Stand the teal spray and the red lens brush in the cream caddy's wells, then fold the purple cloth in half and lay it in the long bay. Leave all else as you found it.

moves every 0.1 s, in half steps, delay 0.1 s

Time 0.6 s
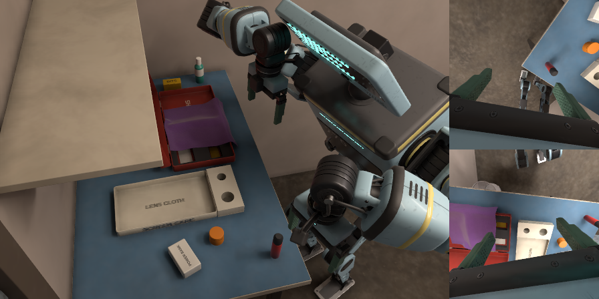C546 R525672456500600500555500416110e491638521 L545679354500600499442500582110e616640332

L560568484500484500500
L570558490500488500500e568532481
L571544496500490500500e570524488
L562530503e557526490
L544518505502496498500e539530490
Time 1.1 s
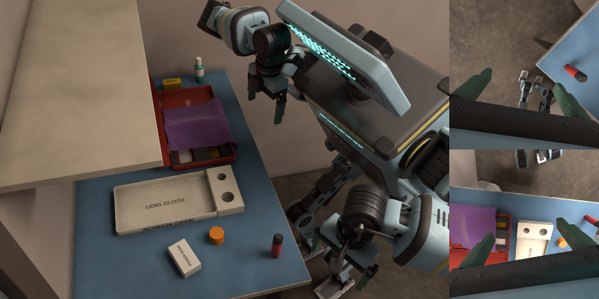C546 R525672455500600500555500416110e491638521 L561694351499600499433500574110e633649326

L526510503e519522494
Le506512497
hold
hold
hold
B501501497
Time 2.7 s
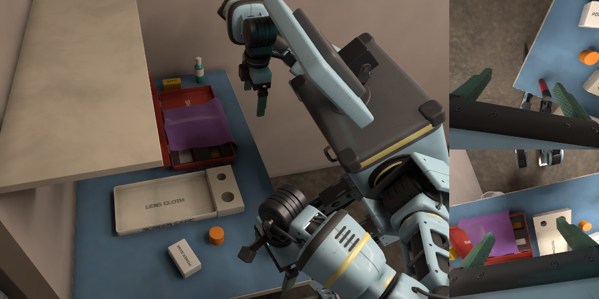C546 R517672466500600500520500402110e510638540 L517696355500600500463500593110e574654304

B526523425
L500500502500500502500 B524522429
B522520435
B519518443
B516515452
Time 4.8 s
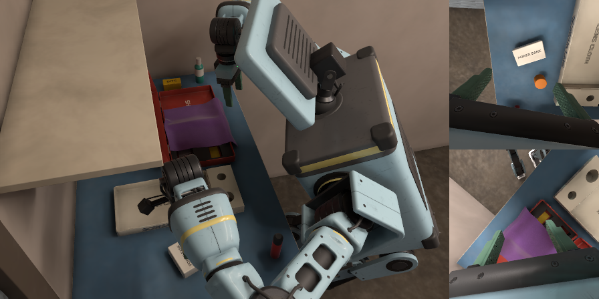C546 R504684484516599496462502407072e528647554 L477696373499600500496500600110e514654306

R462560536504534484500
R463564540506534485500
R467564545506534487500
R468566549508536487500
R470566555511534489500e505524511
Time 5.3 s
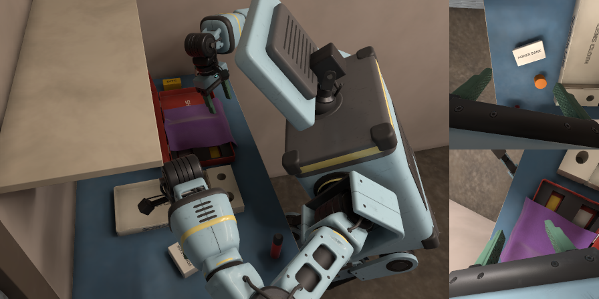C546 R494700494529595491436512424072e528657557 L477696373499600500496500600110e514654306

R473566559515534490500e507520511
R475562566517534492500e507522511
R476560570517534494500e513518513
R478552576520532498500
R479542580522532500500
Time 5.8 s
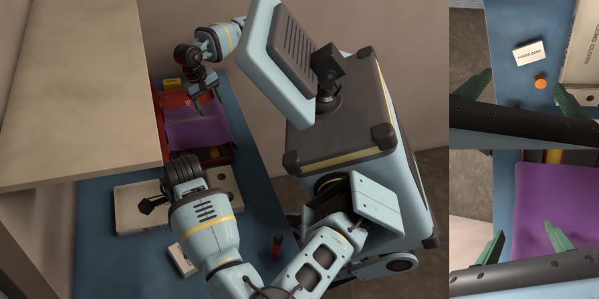C546 R487719512535593494416529454072e531663560 L477696373499600500496500600110e514654306

R481534584524530505500
R480526588525528507500
R478512590527526511500
R478498594527524513500
R478482594526522517500e523486513
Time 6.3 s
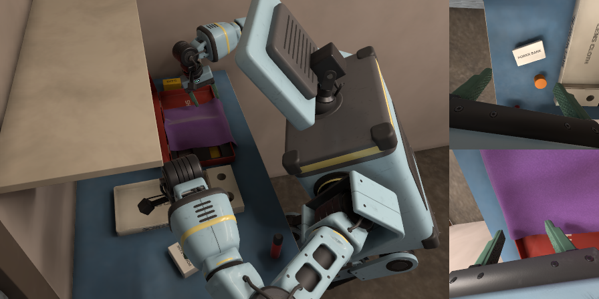C546 R481726533531595505407531482072e534665563 L477696373499600500496500600110e514654306

R478472594528520519500e521480510
R476456592528518521500
R478446588526516521500
R479438584526514523500
R480436576524512523500
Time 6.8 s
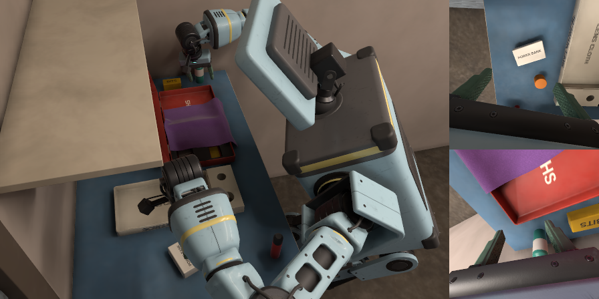C546 R475715560515595526401513507072e542660567 L477696373499600500496500600110e514654306

R486448557518508518500
R490466537513504511500
R494484519507502507500
R497494506
hold
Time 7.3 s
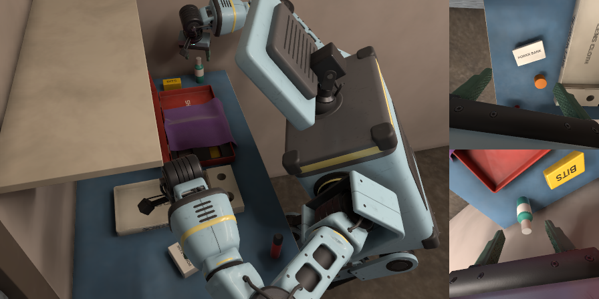C546 R471705571505593537401500513072e544658568 L477696373499600500496500600110e514654306

hold
R501516506500500498496
R501534512500500498490
R500550518
R502560520500500500496e502514504
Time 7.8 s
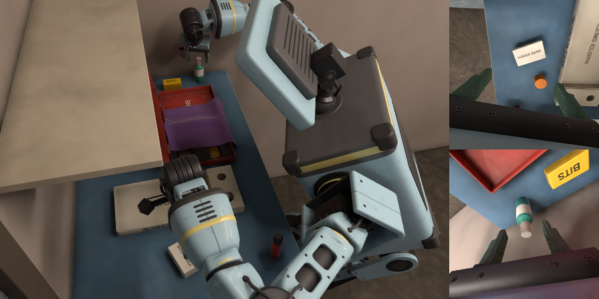C546 R471712574505593537401500513062e544661569 L477696373499600500496500600110e514654306

R504562523
R504556523
R504548521
R502536516
R501522508
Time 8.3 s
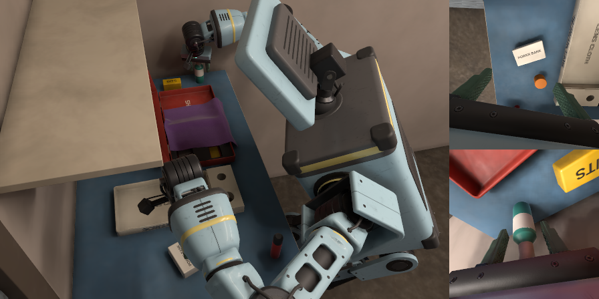C546 R472726579506593537401501513058e545665570 L477696373499600500496500600110e514654306

R500506502502500500497
hold
R498500500500500500460
R500500500500500500460
R500500500500500500460
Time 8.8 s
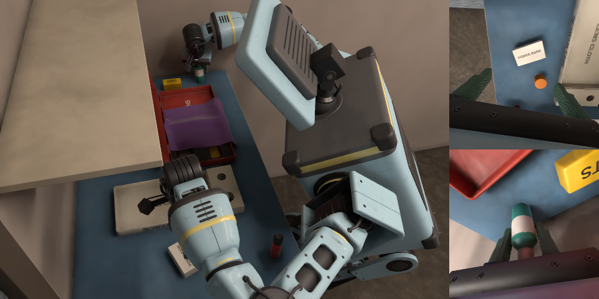C546 R472727579505593538401500513035e545665570 L477696373499600500496500600110e514654306

hold
hold
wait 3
R500482496
R501462492
R500436480500504500500
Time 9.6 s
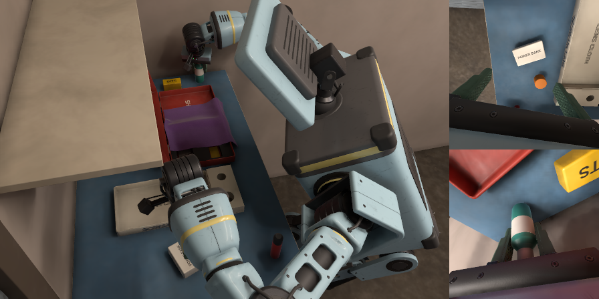C546 R472724579505592538401500513035e545665570 L477696373499600500496500600110e514654306

R504422464500508500500
R509428437500516500500
R513448415500524498500
R515472397500528498500e474478481
R518490389498530500500e468480478
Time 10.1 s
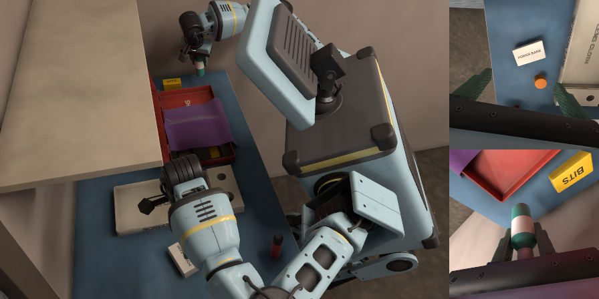C546 R474708564510592537404500527035e543659568 L477696373499600500496500600110e514654306

R520498388498532500500e464486476
R520500388498534500500e461478470
R520502388500534498500e460470463
R518500387500534498500e458474461
R519500385498532500500e458482461
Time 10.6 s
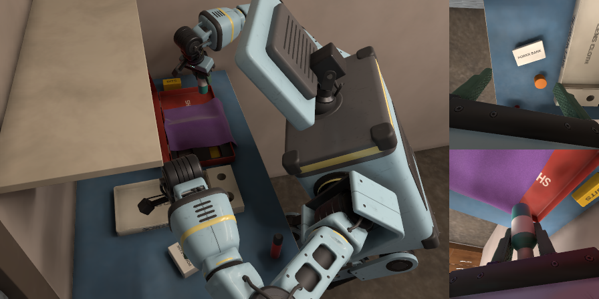C546 R480707534521592532416500554035e534653560 L477696373499600500496500600110e514654306

R518500387498532500500
R520500388500532500500
R518500387500534500500
R518500387498534500500e459486449
R518500387498532500500
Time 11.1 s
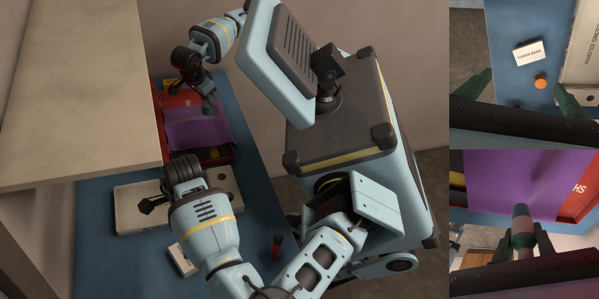C546 R485707504529592525436499577035e522649549 L477696373499600500496500600110e514654306

R518500387498532500500
R518500387498532500500
R516500387500534500500
R516498387500532500500e469488434
R516498387498532502500e475484435
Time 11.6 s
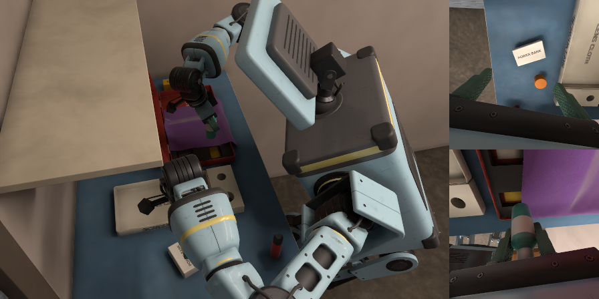C546 R490707474535592515461500592035e512647533 L477696373499600500496500600110e514654306

R518498389498534502500e475492435
R520496388500536500500e475502435
R522494390500536500500e479500433
R524490392498538500500e487490436
R525488398498538502500
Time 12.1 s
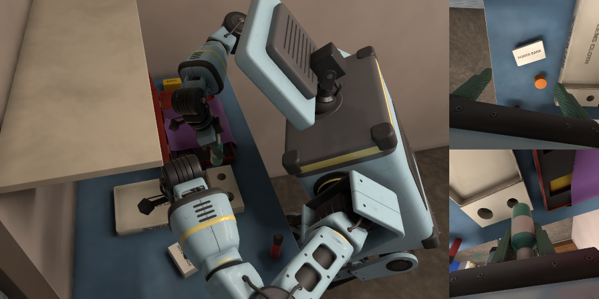C546 R496706444538592504492499600035e505645514 L477696373500600500496500600110e514654306

R526494408500536502500
R523508420500532502500
R514528443498524500500
R508544467498516500500
R504546486
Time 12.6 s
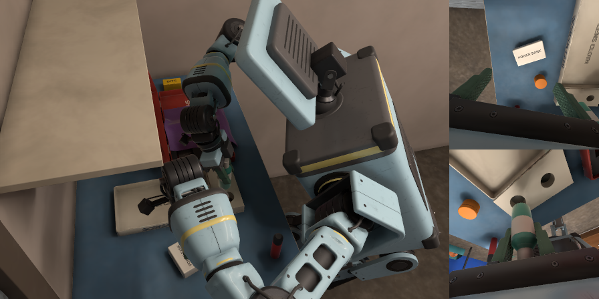C546 R502708423537593493520500598035e504643501 L477696373499600500496500600110e514654306

R501538494
R500522500
R500508502
hold
R500500500
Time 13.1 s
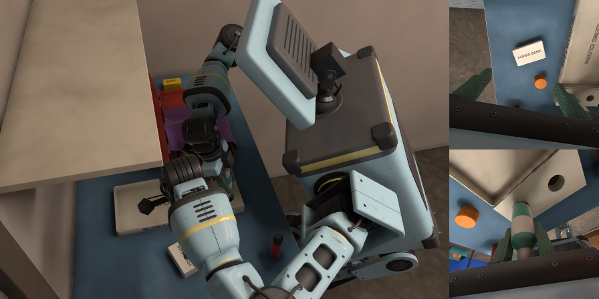C546 R503715422537593492522500598035e502647500 L477696373499600500496500600110e514654306

hold
R506502499
R510506497
R508512499
R502520500
R498526500
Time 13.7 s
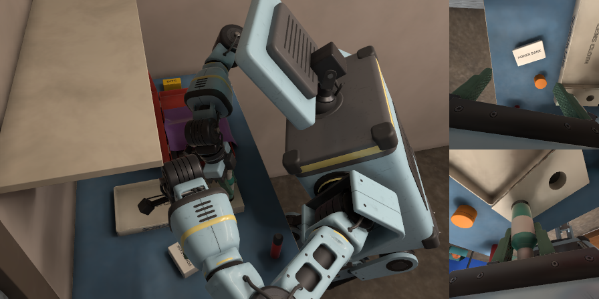C546 R504717422536593492522500598035e502647499 L477696373499600500496500600110e514654306

R498530500
R500530500
R500530500
R500520500
hold
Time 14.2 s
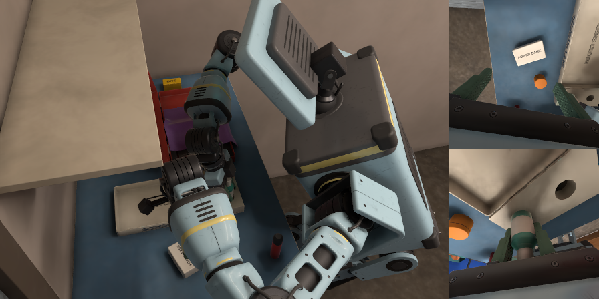C546 R504725422537593492522500598035e501651499 L477696373499600500496500600110e514654306

hold
hold
R500500500500502500529 L496498500504504500494
R500496500 L492496501510510501481
R496482502500500500500 L488494501516516500500
R492466501 L484492500522520498484
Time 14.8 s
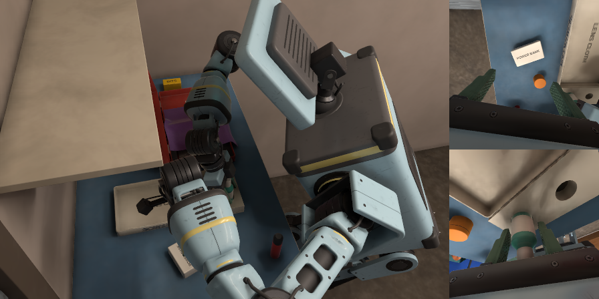C546 R504724422537593491522500597063e501651499 L476696373499600505501495600091e516655304

R488446503 L482488502526524501500
R485430504 L482488502526526501484
R485414508 L482488500526528501500
R488408519500498500500e519456512 L484488500526528503500
R503422549500494500500e523458543 L486492498524528505500
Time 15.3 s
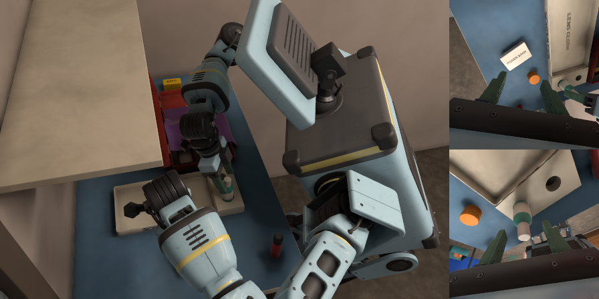C546 R500707423536593491522500598064e504642502 L472692373503596528524472593061e519660301

R519442579498492500500 L488492497523530507500
R531460598498490502500 L492492499521530508500
R535468602500488502500 L494494497519530510500
R537472603500488500500 L496496496519532510500
R535472602498488500500 L498498498519532510500
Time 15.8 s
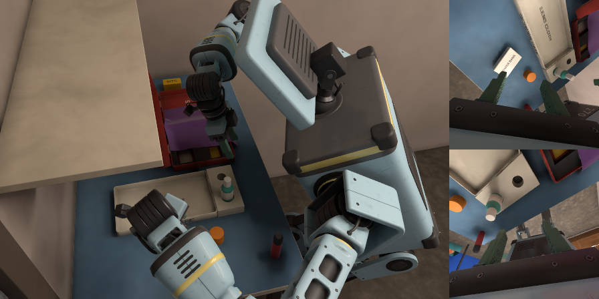C546 R505694443535593493515502599064e511637520 L469691373507590544548459577061e521663299

R535472604498490500500e554496591 L502500500517532512500
R535472604500490502500 L506500503515534512500
R535474600500488502500 L510502503513534511500
R532476592500488500500 L512504503513534511500e504498498
R525482569500492500500 L513506506511534511500e502500498
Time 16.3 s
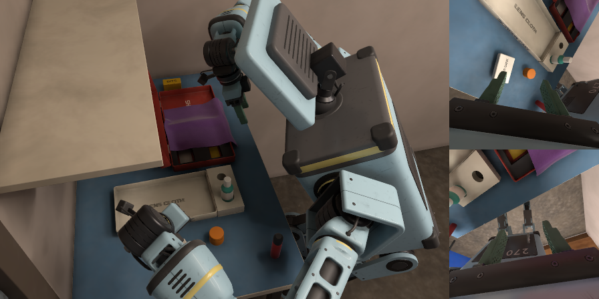C546 R514686471534594495505504600064e525637545 L470690373513583554573455552061e522666298

R515488546500494500500 L515504506511534511500
R508494523 L517508508511536511500
L519510508511536509500
L521510510509536509500
L523510511509534509500
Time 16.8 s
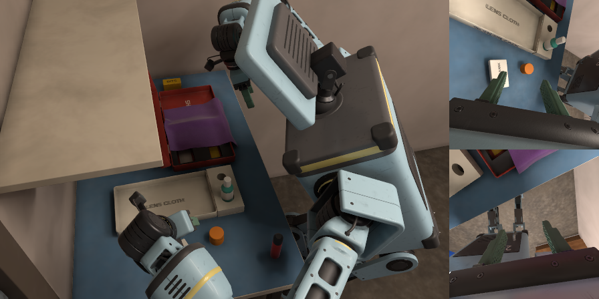C546 R518683482534594496501504600064e533639553 L475692375523579556589460520061e522667298

L527510511509534509500
L527512511509536509500
L529512511509536507500
L529512511509536507500
Re500500500 L531512511509536507500e491498505
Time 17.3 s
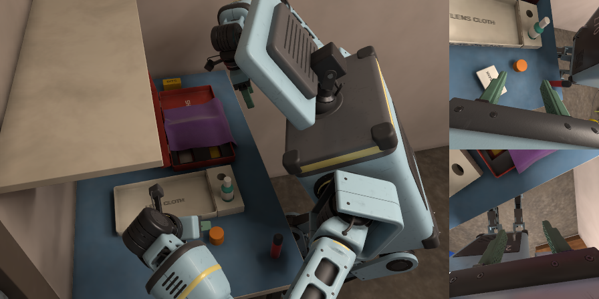C546 R518683481534594496501504600064e533639553 L482696378536577553593468483061e519670299

R500500502 L533512512509536507500
L533512510508536505500
R500500500 L533512510508536505500
L533512510510536505500
L535512508510538503500
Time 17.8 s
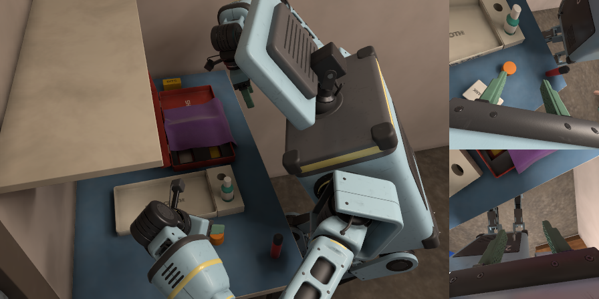C546 R518683482534594496501504600064e533639553 L491699381549575544583476450061e517670301

L535512508508538503500
L536512506508536503500
L536512504510536503500e491500505
L536512504510536503500
L536510502508538503500
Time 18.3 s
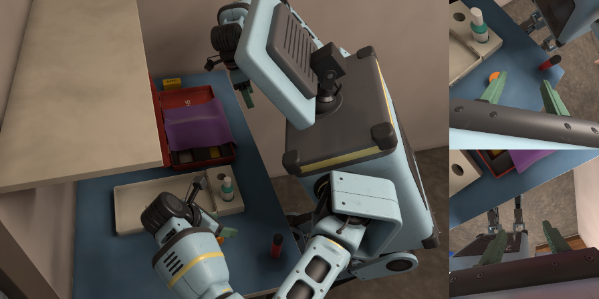C546 R518684482534594496501504600064e533639553 L500702382559574533564483425061e514671303

L534510500508538501500
L534510500508536501500
L534510498508536499500
L535510496508538499500
L535510496508538499500
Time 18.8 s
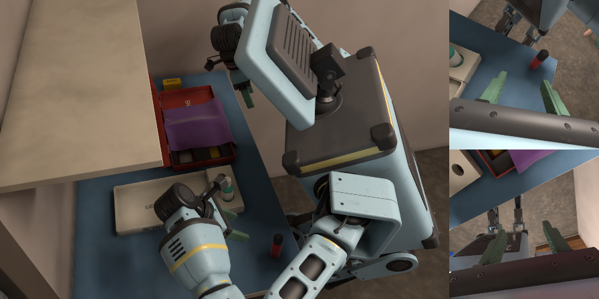C546 R518683482534594496501504600064e533639553 L509705382567573517535490407061e510673306

L534510498508536501500e487502511
L535510496508536501500e487498513
L533510496508536499500
L528510497506534499500
L522506498506526499500
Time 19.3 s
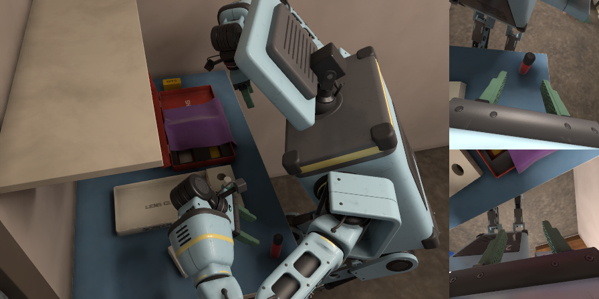C546 R518683482534594496501504600064e533639553 L519708381569572496497498400061e505674310

L514504498504516500500
L508502499502508500500
hold
hold
hold
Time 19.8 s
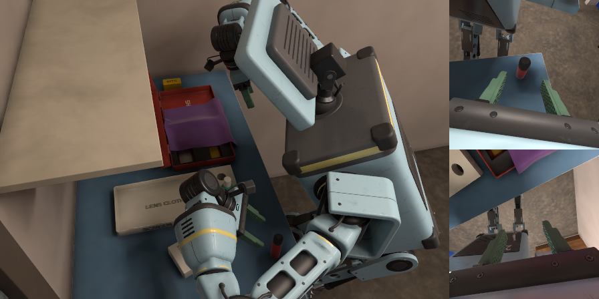C546 R518683482534594496501504600064e533639553 L522709381569572491486500401061e504675311

L514510500500500500497
L530522497
L545534495
L551542496500498500490
L551546494e518514484
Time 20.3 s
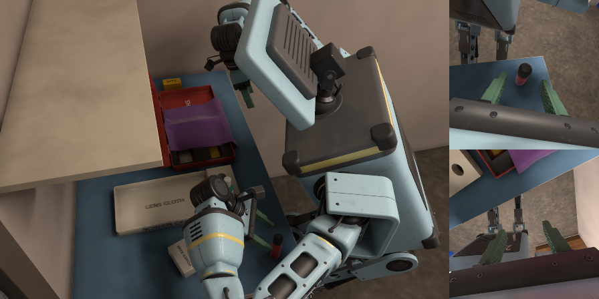C546 R518683482534594496501504600064e533639553 L529714380569572490486500401051e506677310

L547544493
L539538494
L528532497
L514518500
L504504498500500500497
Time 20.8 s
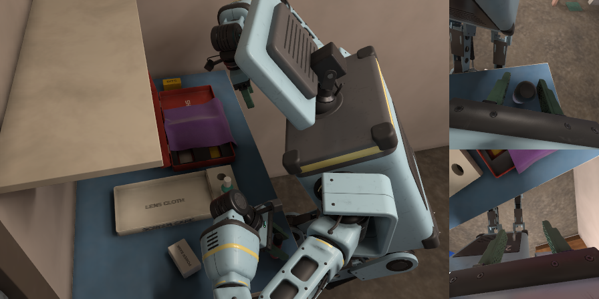C546 R518683482534594496501504600064e533639553 L539724379569572491487500401048e509682307

L500500500
L500500500500500500460
L500500500500500500460
L500500500500500500469
hold
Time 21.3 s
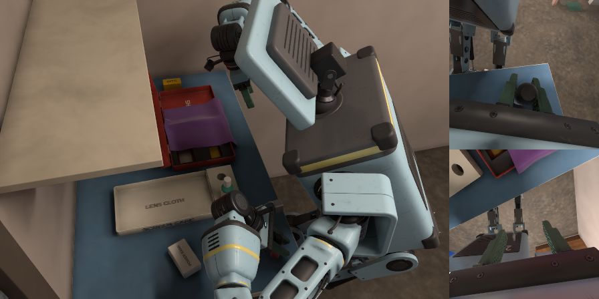C546 R518683482534594496501504600064e533639553 L540725379569572491487500401025e510682307

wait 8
L498484502
L492466503
L481444506
L466430512500498500500e485464510
L447430524500496498500e473464525
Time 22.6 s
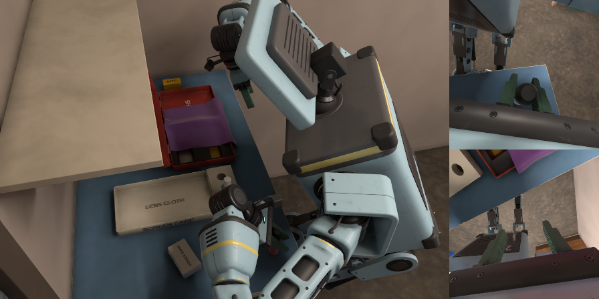C546 R518683481534594496501504600064e533639553 L537716380569572491487500401025e508677308

L432442537498494498500e462472538
L418464547498492500500e457484544
L414482553500490500500e456494551
L411492557500490500500e458496552
L413498555500490500500e459496558
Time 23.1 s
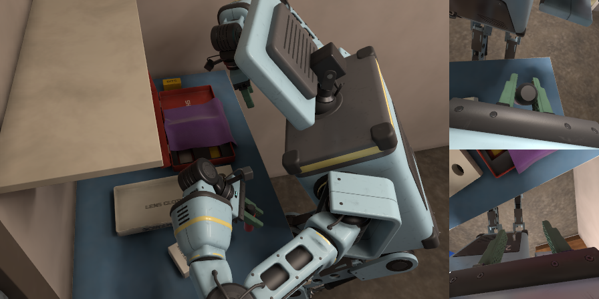C546 R518683482534594496501504600064e533639553 L519705390570572495493500400025e499673317

L411498557500488502500e464494556
L411498557500488502500e465496559
L409498556500490502500e464498567
L413498557500490502500e468496567
L422496566500488502500
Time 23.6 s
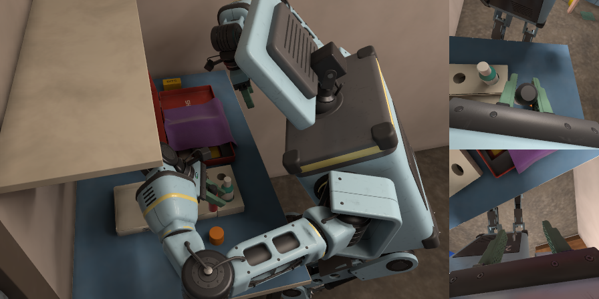C546 R518684482534594496501504600064e533639553 L493703406570572502504499400025e487672337

L437496578500484502500
L478496588500482500500
L518496593500480500500e489492545
L553496586502482502500
L570498576502482502500
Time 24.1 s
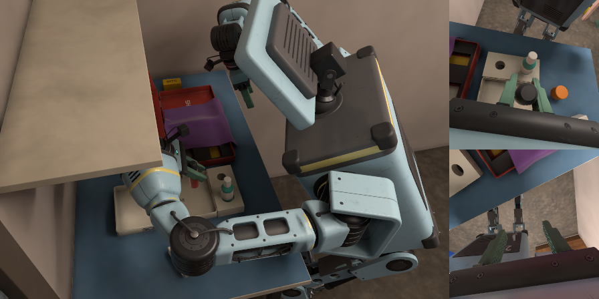C546 R518683482534594496501504600064e533639553 L485702426569572512517499402025e482671351

L569510564500484500500
L557522551500488498500e496508514
L540538535500492498500e497514512
L524546521e500520502
L511546507e500522498
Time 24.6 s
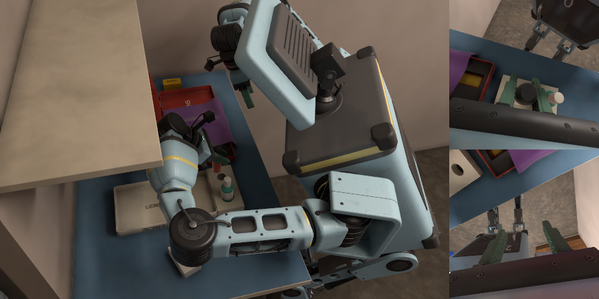C546 R518684482534594496501504600064e533640553 L500706442567572520529499404025e481672355

L504538502
L500524500500498502500
L500506500
hold
hold
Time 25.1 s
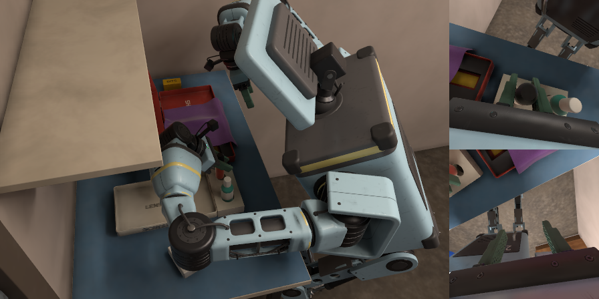C546 R518683482534594496501504600064e533639553 L502714443566572521530500405025e481676355

hold
hold
hold
L498500500
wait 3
L504500504
L505502507
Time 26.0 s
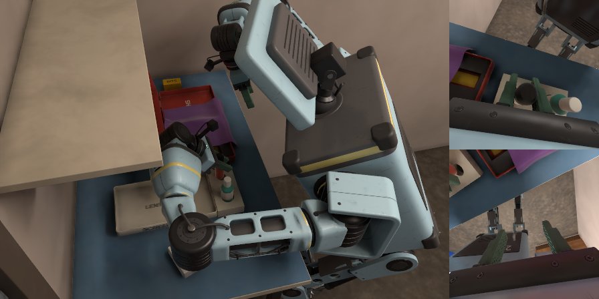C546 R518683482534594496501504600064e533639553 L502714443566572521530500405025e481676356

L507504509
L507506509
L504510504
L502518502
L500526500
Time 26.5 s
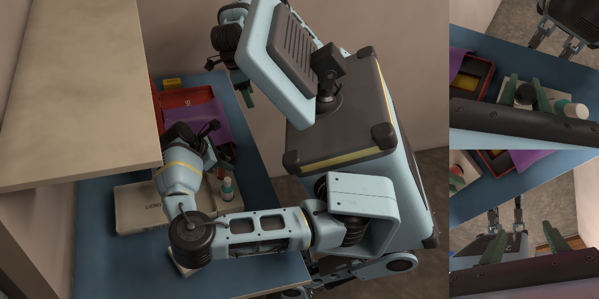C546 R518683482534594496501504600064e533639553 L503715445566572521530500405025e481677357

L500530500
L500530500e500512500
L500530500e500510502
L500518500e500504502
L500506500
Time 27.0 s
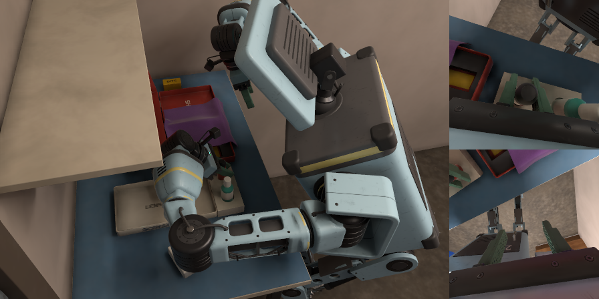C546 R518683482534594496501504600064e533639553 L503723445566572521530500405025e481681357

hold
hold
R495510506500494500500 L500502498500500500529
R489524511498488502500 L500498498
R480538518496478504500 L492486497
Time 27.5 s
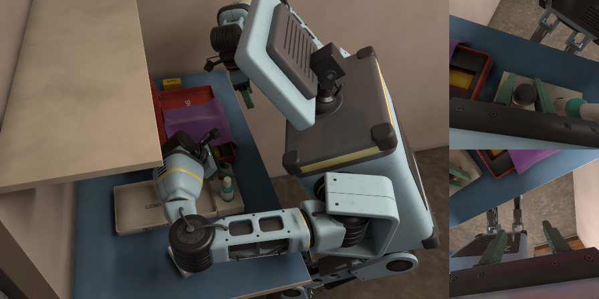C546 R517685482534594497498504600064e532640553 L503723445566572521530500405039e481681357

R473548525495470506500 L482468496
R469554529495466506500e493532511 L475450493
R466552531495464506500e497528512 L469436491
R466546532495464508500 L465422490500496500500
R466540534493464507497 L465418492498490500500e503454492
